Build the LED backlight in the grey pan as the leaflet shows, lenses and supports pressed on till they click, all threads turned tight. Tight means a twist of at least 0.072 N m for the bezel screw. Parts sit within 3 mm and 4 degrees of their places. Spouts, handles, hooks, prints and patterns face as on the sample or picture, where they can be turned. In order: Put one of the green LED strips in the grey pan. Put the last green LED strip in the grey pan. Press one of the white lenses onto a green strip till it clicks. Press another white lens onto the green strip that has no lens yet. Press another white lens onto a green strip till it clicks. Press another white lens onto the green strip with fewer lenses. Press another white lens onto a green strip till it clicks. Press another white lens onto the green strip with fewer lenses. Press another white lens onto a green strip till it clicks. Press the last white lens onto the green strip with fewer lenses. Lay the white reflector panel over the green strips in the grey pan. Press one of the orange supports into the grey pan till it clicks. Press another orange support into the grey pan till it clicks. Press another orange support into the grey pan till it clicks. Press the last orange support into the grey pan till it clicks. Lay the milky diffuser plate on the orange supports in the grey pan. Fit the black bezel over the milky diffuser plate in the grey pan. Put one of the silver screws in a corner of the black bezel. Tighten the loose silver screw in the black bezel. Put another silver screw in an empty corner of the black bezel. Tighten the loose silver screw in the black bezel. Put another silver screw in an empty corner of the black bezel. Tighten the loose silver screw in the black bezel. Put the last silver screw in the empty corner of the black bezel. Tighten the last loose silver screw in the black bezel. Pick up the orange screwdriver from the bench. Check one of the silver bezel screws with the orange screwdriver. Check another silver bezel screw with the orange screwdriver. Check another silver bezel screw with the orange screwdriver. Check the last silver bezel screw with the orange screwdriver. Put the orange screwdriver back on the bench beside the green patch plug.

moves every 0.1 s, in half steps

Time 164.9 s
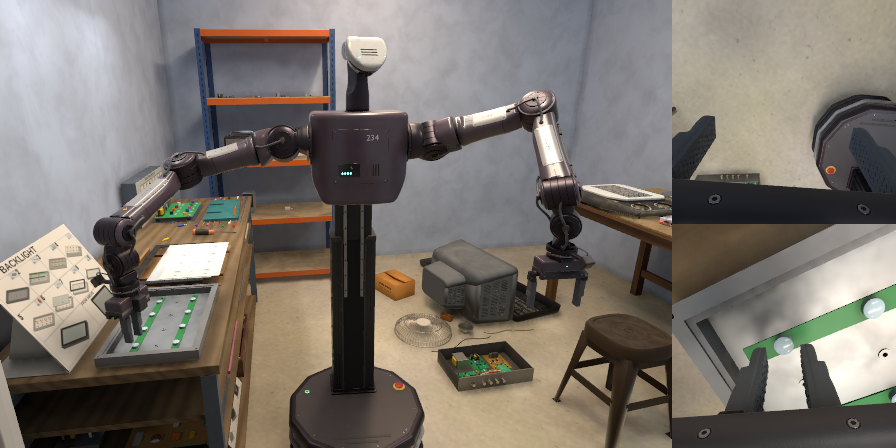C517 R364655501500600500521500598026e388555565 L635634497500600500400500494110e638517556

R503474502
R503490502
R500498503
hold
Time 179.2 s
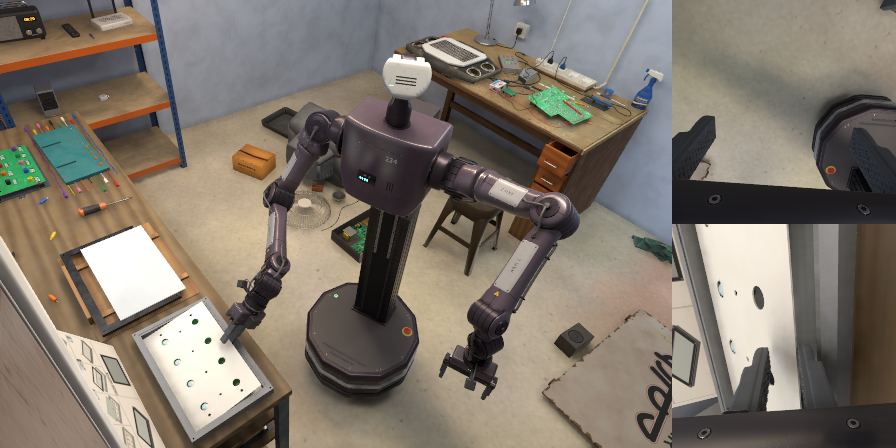C543 R437817446448575458558566548022e465769560 L605799411500600500413500548110e639682459

R511496511517500478500
R514482514510500487500
R516472517
R510480513
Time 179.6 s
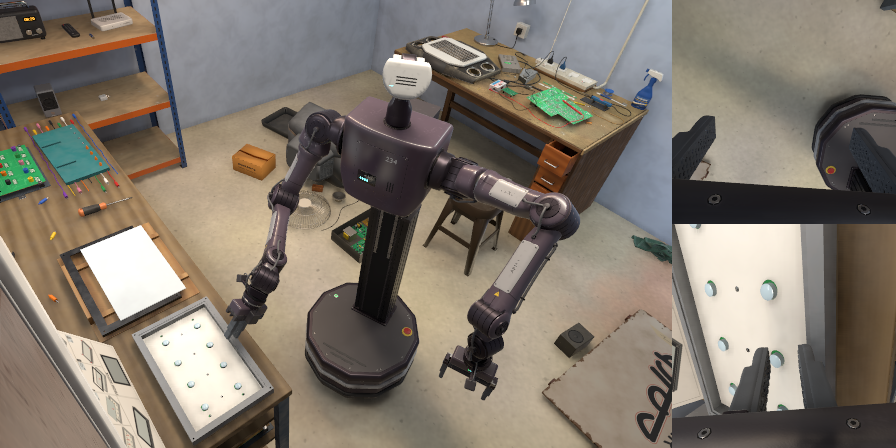C543 R440814449455581463563558552022e469771560 L605800411500600500413500548110e639682459

hold
hold
hold
hold
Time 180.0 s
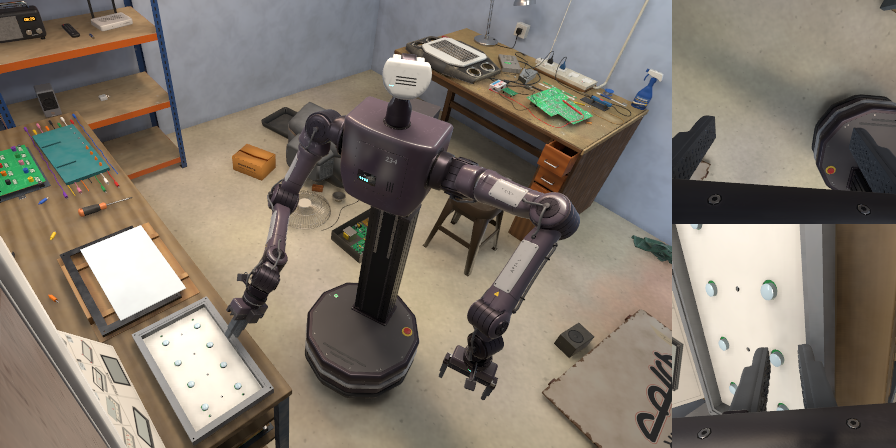C543 R440813449455581463563558552022e469771560 L605800411500600500413500548110e639682459

R496496502498500501500
R490494502497498503500
R479494502496496506500e483492505
R470492501496492510500e473488509
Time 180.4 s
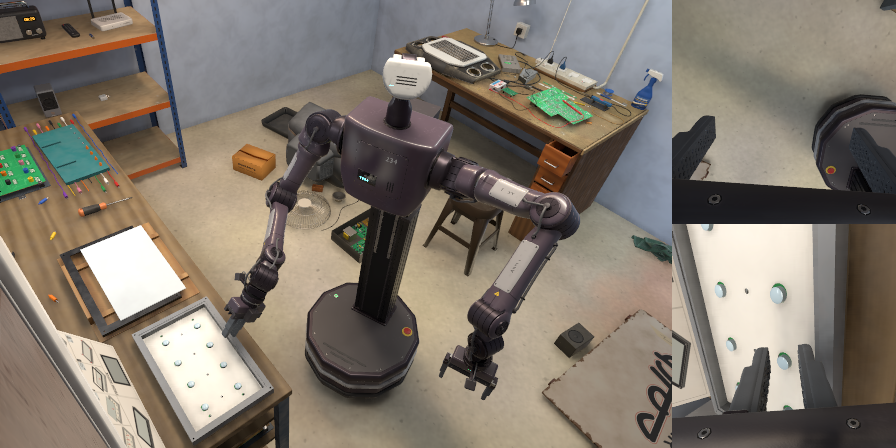C543 R437813449453579460559562552022e467770561 L605799411500600500413500548110e639682459

R462488502494490513500e468486513
R457486505493488514500e462482518
R453486506493486514500e455476522
R450486509493482514500e452470526
